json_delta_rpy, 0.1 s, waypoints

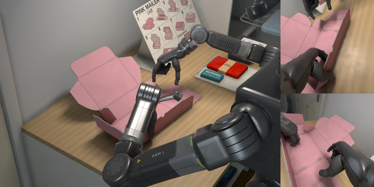R 544 -155 92, -14 31 -94, 82 57 7, 49, tips 15 2 125, 15 90 125, 6 43 74, -10 40 66, -22 39 60. L 443 52 22, -17 9 -98, -77 61 19, 40, tips 15 -18 124, 23 -73 125, 6 -74 125, -10 -40 66, -21 -39 60. Base. Camera -302 944 1044, 54 -60 -59, -75 -67 0

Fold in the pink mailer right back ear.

{"right": {"position": {"x": 10.0, "y": -19.3, "z": -7.6}, "rotation": {"roll": 3.0, "pitch": 5.0, "yaw": -12.6}, "thumb": {"thumb_x": 0.0, "thumb_y": 0.1, "thumb_z": 0.0}, "index": {"index_x": -0.1, "index_y": -0.2, "index_z": 0.1}, "middle": {"middle_x": 0.0, "middle_y": 0.0, "middle_z": -0.4}, "ring": {"ring_x": -0.1, "ring_y": 0.4, "ring_z": -0.2}, "little": {"little_x": 0.7, "little_y": -0.1, "little_z": -0.2}}, "left": {"position": {"x": -0.6, "y": 1.5, "z": -10.6}, "rotation": {"roll": 0.5, "pitch": 0.7, "yaw": 0.1}, "grip": 0.55, "thumb": {"thumb_x": 0.0, "thumb_y": -0.5, "thumb_z": 0.5}, "index": {"index_x": 1.5, "index_y": -15.6, "index_z": 1.0}, "middle": {"middle_x": 1.0, "middle_y": -9.4, "middle_z": 3.0}, "ring": {"ring_x": 0.0, "ring_y": 0.0, "ring_z": -0.5}, "little": {"little_x": -0.2, "little_y": 0.0, "little_z": -0.2}}, "base": {"forward": -0.1, "left": -0.3, "turn_left": 0.0}}
